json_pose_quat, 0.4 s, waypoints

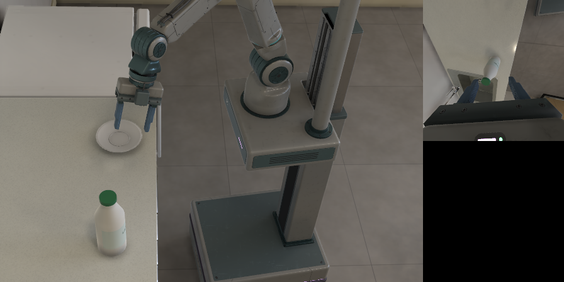R 528 302 337, 25 29 -92, -97 1 -25, 68. Camera 640 1513 1545, -18 -67 -72, -98 20 6
{"arm": {"position": [0.528, 0.302, 0.337], "rotation": [0.195, -0.702, 0.685, 0.014], "gripper": 0.068}}

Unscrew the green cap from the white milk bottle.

{"arm": {"position": [0.579, 0.385, 0.295], "rotation": [0.056, -0.584, 0.810, 0.001]}}
